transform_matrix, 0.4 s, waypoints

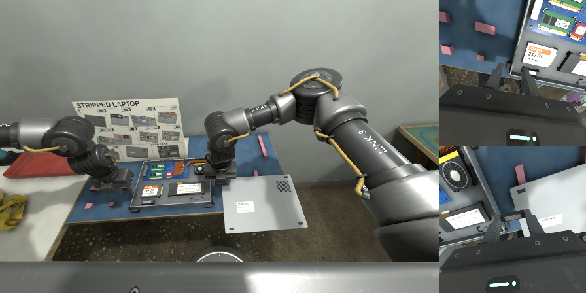R 412 -2 73, 0 0 -100, 1 -100 0, 49. L 371 358 87, -1 0 -100, 8 -100 0, 40. Base. Head 0 50. Camera 127 1 643, 64 0 -77, 0 -100 0
right matrix: 1.000 0.006 -0.002 0.412 0.006 -1.000 -0.002 -0.002 -0.002 0.002 -1.000 0.073; gripper: 0.049
left matrix: 0.997 0.076 -0.005 0.371 0.076 -0.997 0.002 0.358 -0.005 -0.003 -1.000 0.087; gripper: 0.040
base: 0.000 0.000 0.000
head: 0.002 0.877

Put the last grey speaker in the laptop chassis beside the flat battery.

right matrix: 0.998 0.064 -0.001 0.368 0.064 -0.998 -0.003 0.085 -0.001 0.003 -1.000 0.070; gripper: 0.037
left matrix: 0.997 0.076 -0.006 0.370 0.076 -0.997 0.002 0.357 -0.006 -0.003 -1.000 0.087
